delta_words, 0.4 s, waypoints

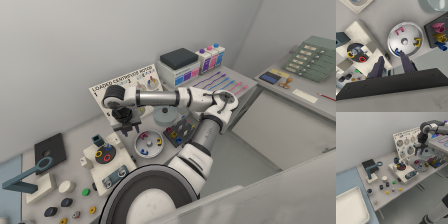R -171 489 281, 0 100 0, 94 0 35, 44. Base. Head -17 50. Camera 1450, 0 77 64, 100 0 0

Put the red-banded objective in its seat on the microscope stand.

R left 1 near 1 tipaway 0 B461518571 E501500
